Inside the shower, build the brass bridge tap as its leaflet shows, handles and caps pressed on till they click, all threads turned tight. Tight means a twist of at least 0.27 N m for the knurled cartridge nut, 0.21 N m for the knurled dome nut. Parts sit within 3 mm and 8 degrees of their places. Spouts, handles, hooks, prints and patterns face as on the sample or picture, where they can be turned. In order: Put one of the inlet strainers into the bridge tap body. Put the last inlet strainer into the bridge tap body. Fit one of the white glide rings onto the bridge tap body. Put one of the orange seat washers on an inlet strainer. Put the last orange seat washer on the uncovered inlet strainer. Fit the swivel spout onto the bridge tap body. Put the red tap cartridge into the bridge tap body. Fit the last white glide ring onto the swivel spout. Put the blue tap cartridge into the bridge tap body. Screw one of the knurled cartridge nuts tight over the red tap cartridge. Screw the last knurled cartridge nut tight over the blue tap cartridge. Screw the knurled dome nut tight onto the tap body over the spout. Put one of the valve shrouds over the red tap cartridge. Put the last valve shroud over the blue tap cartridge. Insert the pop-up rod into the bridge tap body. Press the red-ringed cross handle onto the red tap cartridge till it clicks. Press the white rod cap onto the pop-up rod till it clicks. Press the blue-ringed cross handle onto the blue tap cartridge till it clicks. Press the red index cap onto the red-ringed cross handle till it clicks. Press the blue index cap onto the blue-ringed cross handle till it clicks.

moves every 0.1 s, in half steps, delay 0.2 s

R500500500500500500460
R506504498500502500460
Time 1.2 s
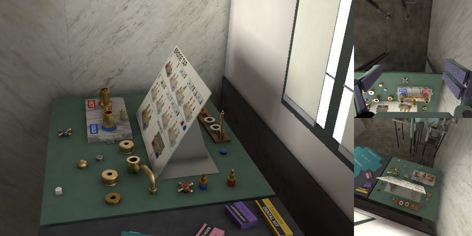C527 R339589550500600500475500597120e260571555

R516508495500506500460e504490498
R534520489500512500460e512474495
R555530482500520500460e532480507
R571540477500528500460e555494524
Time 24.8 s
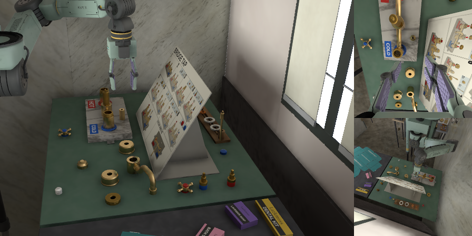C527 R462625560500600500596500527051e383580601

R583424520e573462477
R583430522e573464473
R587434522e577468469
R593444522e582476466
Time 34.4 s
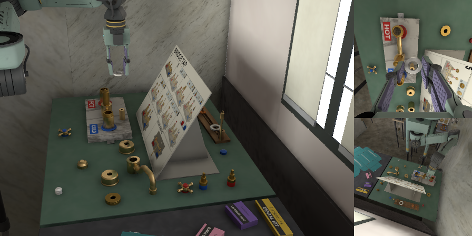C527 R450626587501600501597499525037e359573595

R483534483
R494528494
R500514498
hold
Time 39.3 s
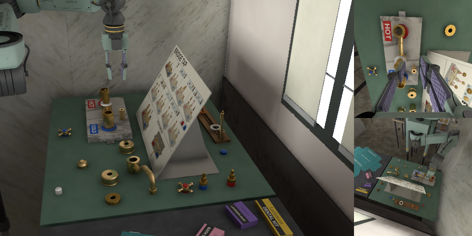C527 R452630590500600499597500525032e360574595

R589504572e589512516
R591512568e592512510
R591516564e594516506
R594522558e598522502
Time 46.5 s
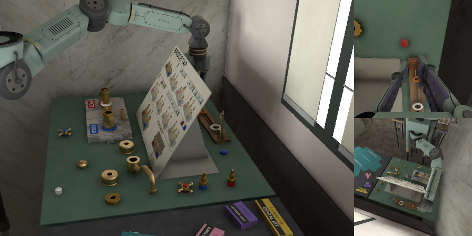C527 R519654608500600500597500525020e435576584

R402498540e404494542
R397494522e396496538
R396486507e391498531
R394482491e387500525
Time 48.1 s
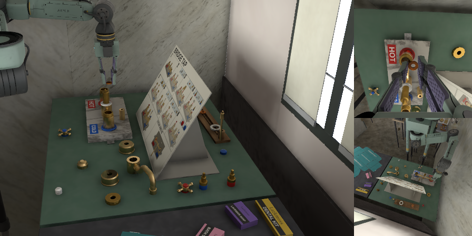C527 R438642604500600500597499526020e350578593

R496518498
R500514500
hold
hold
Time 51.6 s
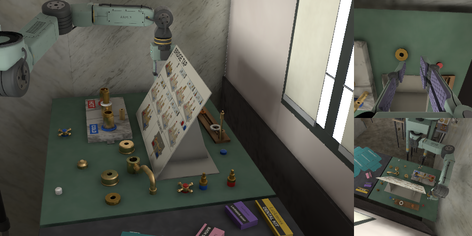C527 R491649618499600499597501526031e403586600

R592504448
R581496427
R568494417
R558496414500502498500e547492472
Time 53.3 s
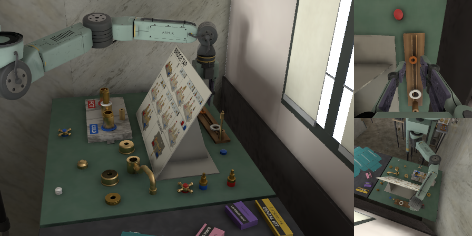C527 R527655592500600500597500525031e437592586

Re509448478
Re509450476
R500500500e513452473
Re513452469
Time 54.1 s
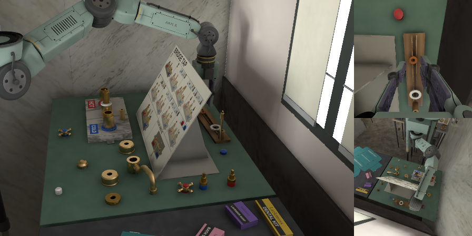C527 R527655592500600500597500525031e441571577

Re517476467
hold
hold
hold
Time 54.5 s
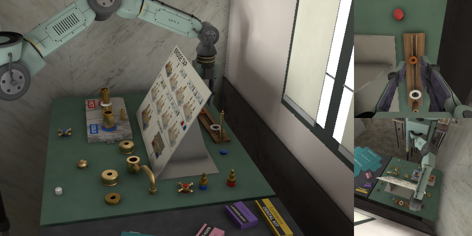C527 R527655592500600500597500525031e444565569

R500508500
R500516500
R498530500e499518514
R498536500e497526522
R498534500e497526520
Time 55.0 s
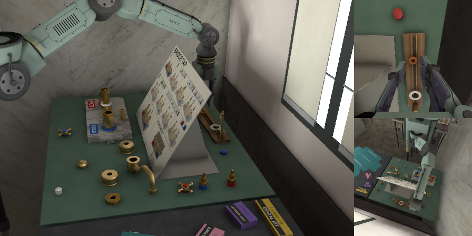C527 R527656592500600500597500525031e445566569

R500522500e499518512
R500510500e500508506
Re500504504
hold
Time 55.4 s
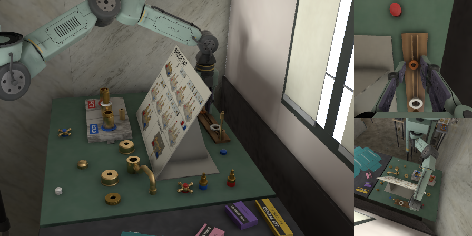C527 R527663592500600500597500525031e444570572

R500500500500500500486
hold
hold
hold
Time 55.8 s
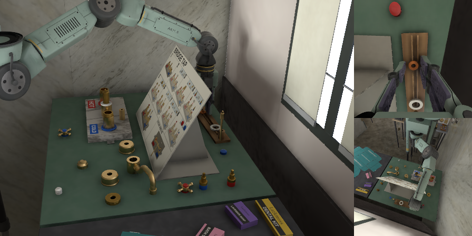C527 R527663592500600500597500525031e444571573

hold
R500500500500500500494
hold
hold
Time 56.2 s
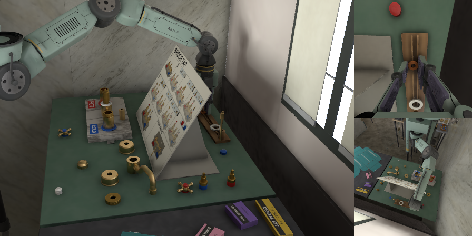C527 R527663592500600500597500525021e444571573

R500492500
R500484500
R500474500e492498508
R500470500e487502513
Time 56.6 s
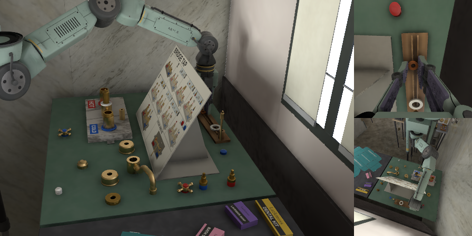C527 R527663592500600500597500525020e444571573

R500472500e489502512
R500480502e494502508
R500490500e498502504
R500496500e500500502
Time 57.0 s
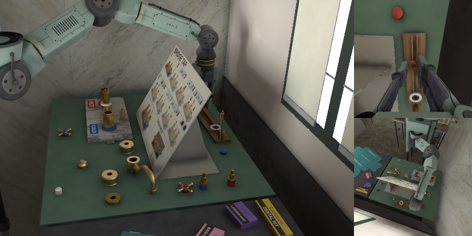C527 R527658592500600500597500525020e442570575

hold
hold
R498496508
R491490518e489504512
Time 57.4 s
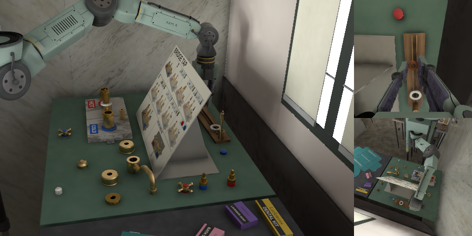C527 R527656592500600500597500525020e441570575

R478488537e475512529
R465490557e462520542
R449496578e448526552
R436500587e435534557
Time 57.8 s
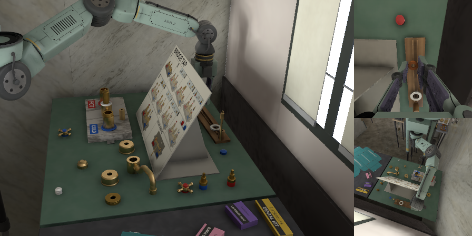C527 R525654595500600500597500525020e439571578

R424500581e427532557
R415494570e420510547
R402486550e406492540
R397480524e396488536
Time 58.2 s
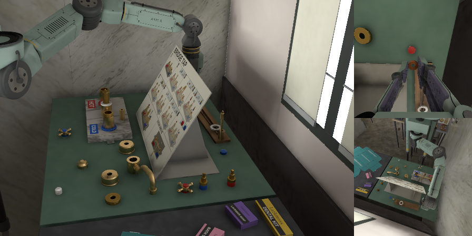C527 R513653612500600500597500525020e426577589

R394474495e384494533
R397468473e385502527
R400464456e387508519
R406466446e400502508
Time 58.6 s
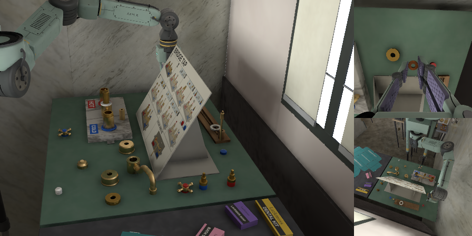C527 R492649618501600500597499525020e404575597

R411474432e408510504
R421480420e420512500
R434488407
R446492400
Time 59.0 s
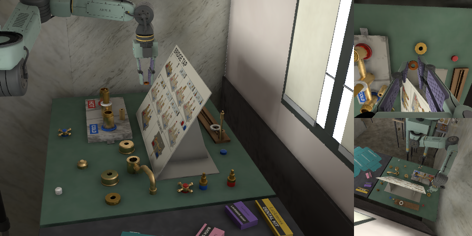C527 R472643608501600501597499525020e381576600

R451496392
R455498394e476510497
R457498390e478516501
R459500392e490504498
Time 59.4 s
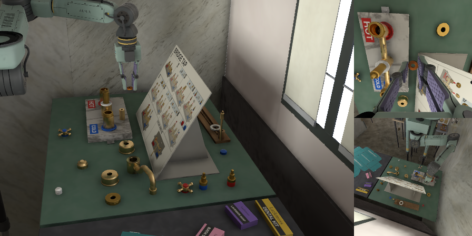C527 R459640588501600501597499525020e369575598

R460504400e498490494
R464508408e502490496
R475512431498498502500e506494500
R484518457e508502502
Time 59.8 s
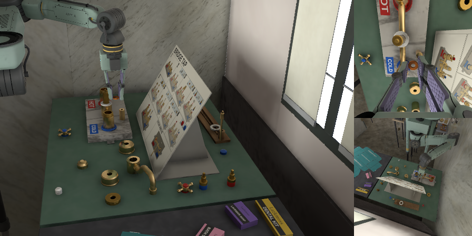C527 R450640567500600501597499525020e365576597

R493522480e506506502
R498522492
R500512498
hold
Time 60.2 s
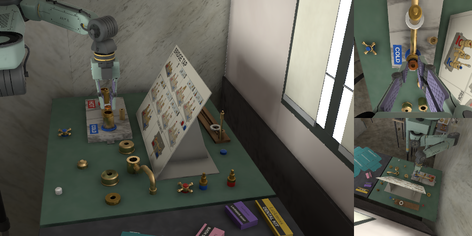C527 R446643557500600501597500526020e366576597

hold
hold
R502504500
R502508500
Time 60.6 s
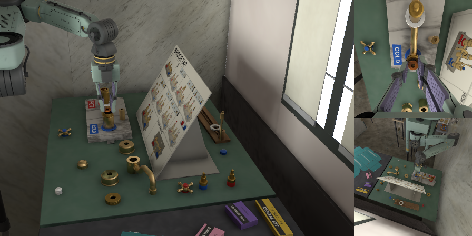C527 R446645556500600500597500526020e366576598

R500510500
R500508500
R500504500
hold
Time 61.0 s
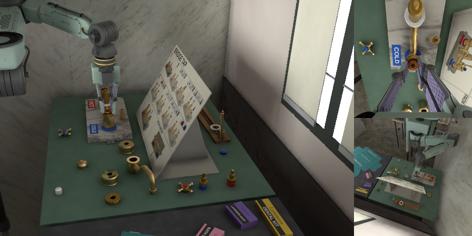C527 R446647556499600500597500526020e367577598

hold
R500500502500500500511
hold
R500500500
hold
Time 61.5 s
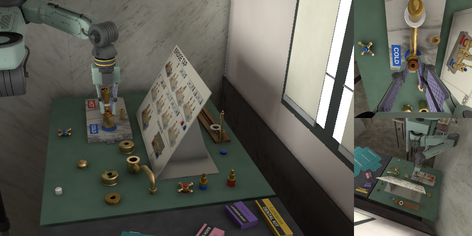C527 R446647557500600500597500526022e367577598

hold
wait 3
R500492500500502500500
R502486496500508500520
R509480480500528500500
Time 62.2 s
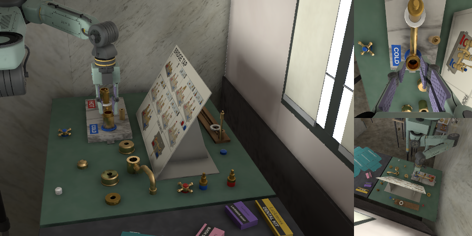C527 R446647556500600500597500526031e367577598

R516482463500550500500e540500508
R524486447500568500500e560506513
R527494441500578500500e574510511
R529498437500582500500e582514510
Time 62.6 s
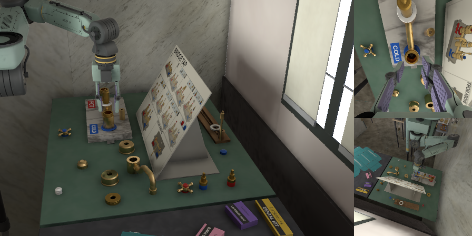C527 R448643553500600500600500507042e371577599

R529500437500580500500e584514506
R529502435498580500500e588518500
R529504435498580500500e586520498
R529504437498580500500e586518492
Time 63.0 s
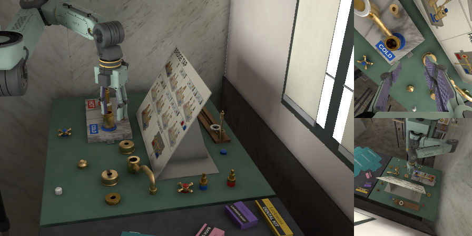C527 R454642540500600501587501452051e387579601

R531506437500582500500e593520486
R531508437500582500500e589520484
R531510437500582500500e587520478
R531512441500580500500e581522476
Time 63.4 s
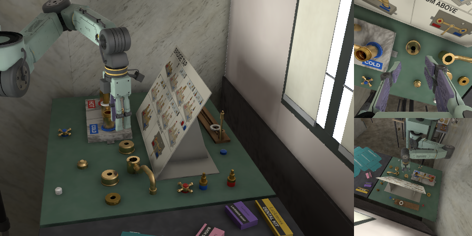C527 R460643527499600500546501411051e406583599

R533514441498580500500e577522471
R533518439498582500500e575524469
R531520443498580498500e570524463
R526526453500570498500e555526472
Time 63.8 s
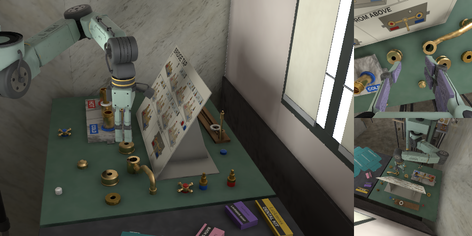C527 R466646514499600500489500401051e424587593

R519528467500556498500e541528478
R509528482500532500500e520520491
R502524494
R500514500
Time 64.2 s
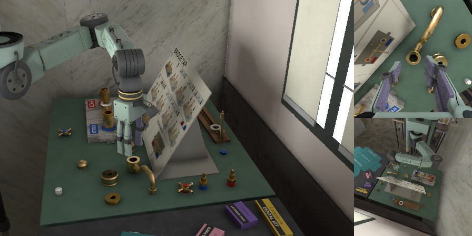C527 R472651504500600501442500418051e437592587

hold
hold
R500512502
R500526504
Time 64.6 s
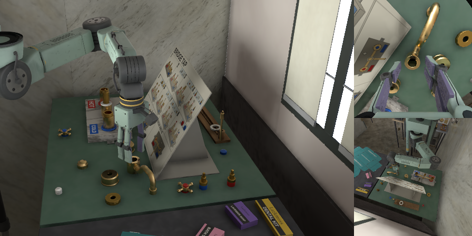C527 R472654503500600501438500421051e438594586

R500540504
R500548502
R500544500
R500532500e500514502
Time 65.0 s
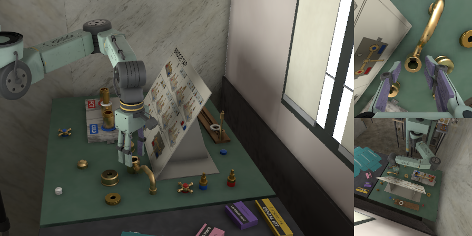C527 R472659504500600500438500421051e437597587

R500518500e498504504
Re500498500
hold
R500500500500502500473
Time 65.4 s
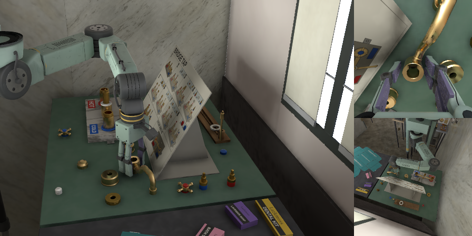C527 R472666504500600500438500421051e438600587

hold
hold
hold
hold
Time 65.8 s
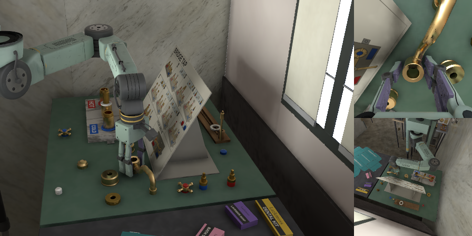C527 R472666504500600500438500422046e438600587

hold
hold
hold
hold
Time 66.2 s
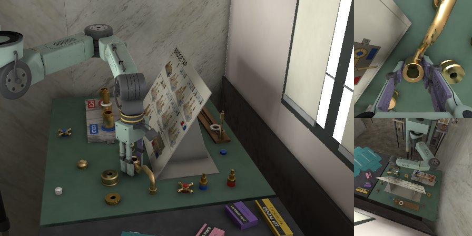C527 R472666504500600500438500422037e438600587

hold
R500488500
R498476500500498498500
R498466498498492498500
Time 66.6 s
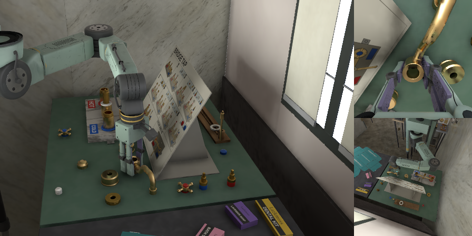C527 R472666504499600500438500422037e438600587

R494460496498480500500
R481458487498458500500
R467458477500440500500e504466494
R455460470500428500500e506458490
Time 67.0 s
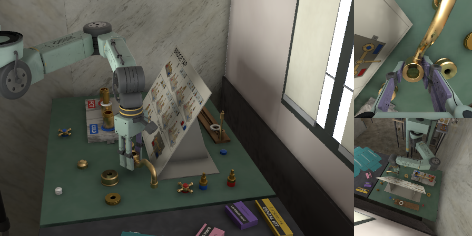C527 R472660504500600500443500418037e437598587

R451462468500424500500e509458486
R451468470498426500500e507462484
R455472474498432500500e505464486
R467478485498450500500e498474494
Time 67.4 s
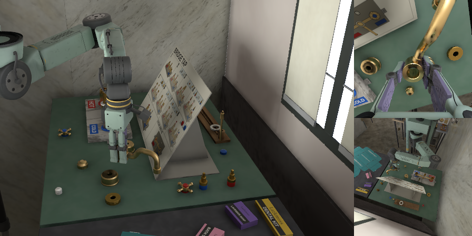C527 R463652498500600501488501401037e439590585

R480486499500464500500e492484502
R491490522500460500500e471486519
R494490542500446500500e448484534
R493486558498432500500e426484543
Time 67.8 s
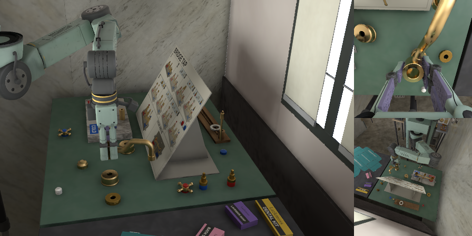C527 R456648495500600500527500404037e439584583

R491484566500426500500e416482544
R489484568500426500500e410480538
R489484568502424500500e413478530
R489482568502422500500e411478526
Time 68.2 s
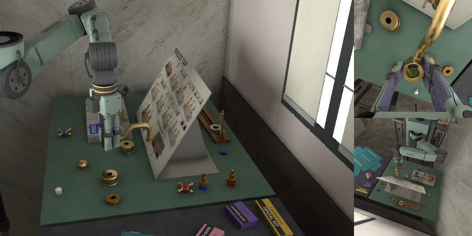C527 R454645506500600499567500426037e425581591

R489482566502424500500e411478520
R489482566502424500500e409478516
R489484566502424500500e412478508
R489484566502424500500e412476504
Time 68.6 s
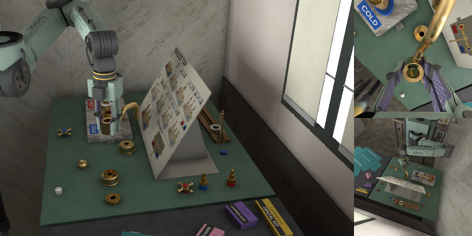C527 R452642520500600499596500473037e405577597

R489482566502424500500e422498507
R487482565502424500500e428514509
R487484567502424500500
R489484568502422500500
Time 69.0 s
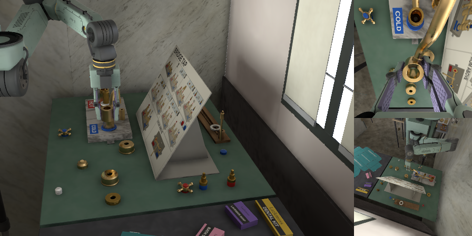C527 R450639534500600500596500528037e387574599

R487482565502424500500e431476483
R487482565502424500500e437488485
R487484565502424500500e448512494
R489484568500422500500e454510492
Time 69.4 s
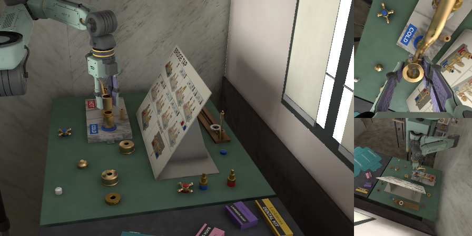C527 R447636548500600499566500575037e372574598

R489486568500422502500e453486484
R487486567502424502500e453472478
R487486565502424502500e461492486
R487488567502422500500e468510493
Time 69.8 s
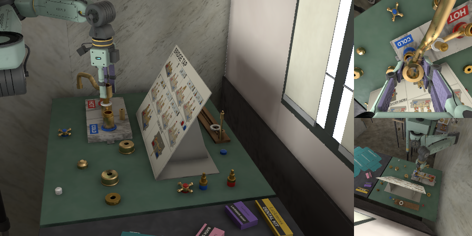C527 R445633562500600499515501599037e361575596

R487492565500426502500
R490498552502444502500
R493504534502462502500
R497510518502480500500
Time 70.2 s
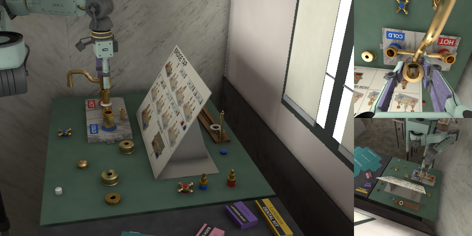C527 R442631576501600499461501592037e353575593

R500514506500494500500
R500512500
hold
hold
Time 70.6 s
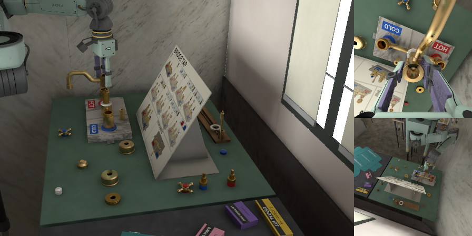C527 R441633580500600500445500584037e351574592

hold
hold
R498502498500502500500
R496506496500504498500
R498510498
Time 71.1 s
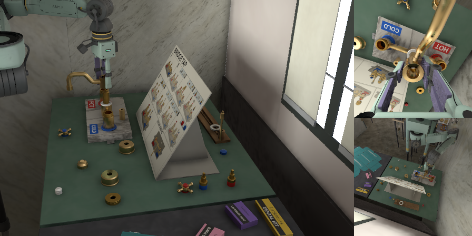C527 R441633580500600500446500584037e351575593

R500512500
R500514500
R500516500e500498500
R500516500
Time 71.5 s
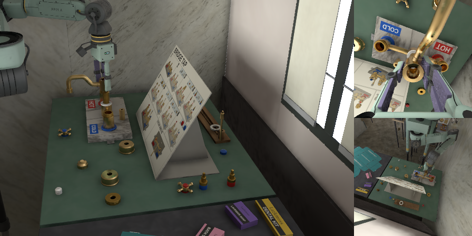C527 R441636580502600500447501585037e350577593

R500516500
R500516500
R500516500
hold
